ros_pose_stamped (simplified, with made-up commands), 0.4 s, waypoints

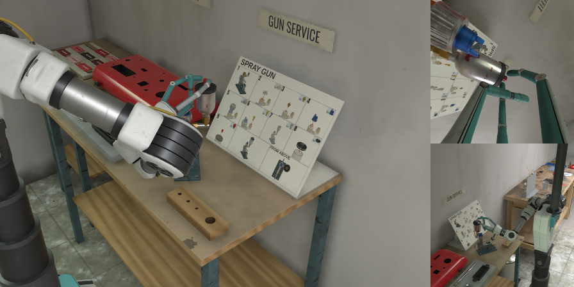R 587 -133 261, 95 14 27, -28 0 96, 49, tips 0 54 154, 17 10 200, -17 10 200. Base. Camera -129 -1076 814, 53 65 -54, 78 -63 0
pose: {position: {x: 0.5874, y: -0.1331, z: 0.2608}, orientation: {x: 0.383, y: 0.465, z: 0.594, w: 0.533}}
gripper: {position: 0.0494}
thumb: {thumb_x: 0.0000, thumb_y: 0.0537, thumb_z: 0.1540}
index: {index_x: 0.0173, index_y: 0.0096, index_z: 0.1997}
middle: {middle_x: -0.0172, middle_y: 0.0101, middle_z: 0.1998}
base: {forward: 0.0000, left: 0.0000, turn_left: 0.000}

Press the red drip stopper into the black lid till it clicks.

pose: {position: {x: 0.5931, y: -0.1338, z: 0.2842}, orientation: {x: 0.499, y: 0.593, z: 0.472, w: 0.419}}
gripper: {position: 0.0493}
index: {index_x: 0.0171, index_y: 0.0096, index_z: 0.1997}
middle: {middle_x: -0.0170, middle_y: 0.0101, middle_z: 0.1999}
base: {forward: 0.0000, left: 0.0003, turn_left: 0.000}
